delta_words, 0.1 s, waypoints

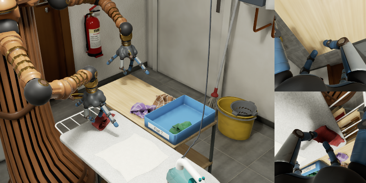R -244 1177 1693, 4 99 10, 63 -11 77, 32, tips 0 -26 179, 146 0 158, 0 25 179, -146 0 157. L -86 1144 2160, 0 100 0, -50 0 -87, 34, tips 0 27 179, 146 0 157, 0 -27 179, -146 0 158. Base. Camera 2124, -1 52 86, 100 2 0

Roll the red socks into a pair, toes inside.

R down 7 near 3 ccw 1 close 1t500500500i500500500m500500500r501500501 L away 1 tipaway 1 open 1i500500500m500500500r500500500 B500500500
